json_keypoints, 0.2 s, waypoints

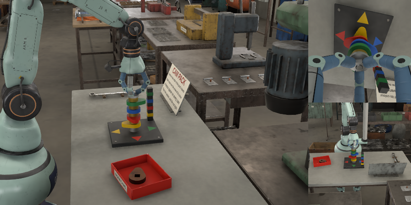R 343 75 163, 1 0 -100, 32 95 0, 14, tips 0 -16 131, 13 7 132, -13 7 132. Base. Camera 186 -1155 640, 17 91 -38, 98 -19 0
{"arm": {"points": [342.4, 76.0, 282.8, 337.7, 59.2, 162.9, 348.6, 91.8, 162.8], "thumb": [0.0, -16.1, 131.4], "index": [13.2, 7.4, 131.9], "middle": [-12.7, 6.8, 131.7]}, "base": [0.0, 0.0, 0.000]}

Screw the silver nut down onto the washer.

{"arm": {"points": [342.0, 76.1, 283.1, 335.5, 69.0, 163.0, 350.3, 82.4, 163.1], "thumb": [0.0, -11.8, 129.0], "index": [6.2, 3.9, 127.6], "middle": [-4.7, 2.8, 126.7]}}
